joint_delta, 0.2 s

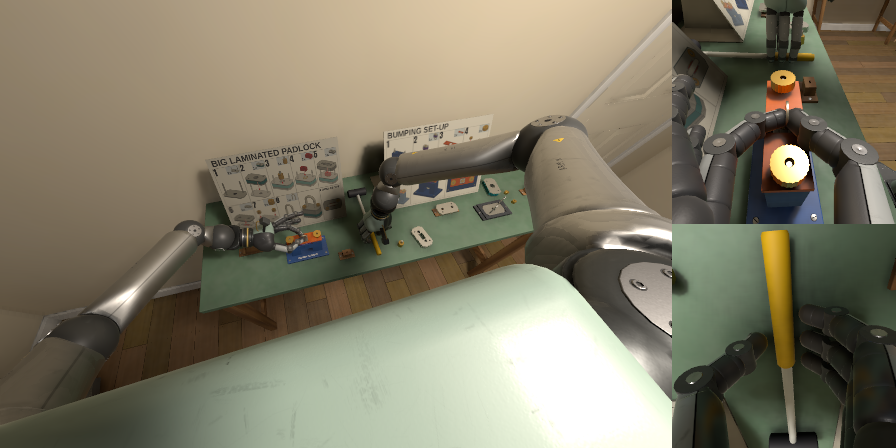R joints 77 46 -114 100 -58 -17 54, 465 -264 876, 4 -1 -100, 4 100 -1, 27, tips 0 -24 145, 23 21 146, 0 21 146, -23 22 146. L joints 35 32 -56 75 -56 29 101, 484 -6 952, -10 -95 -31, -99 11 -4, 0, tips 0 10 143, 23 -78 145, 0 -3 144, -23 -78 145. Torso joints 889. Base. Head -16 58. Camera 122 -20 1600, 50 -15 -85, -28 -96 0

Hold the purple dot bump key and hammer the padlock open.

R490503499492517501487499t500500500i500500500m500500500r500500500 L500500500501500500500500t500484492i500500500m500527482r500500500 B500500500 E501500
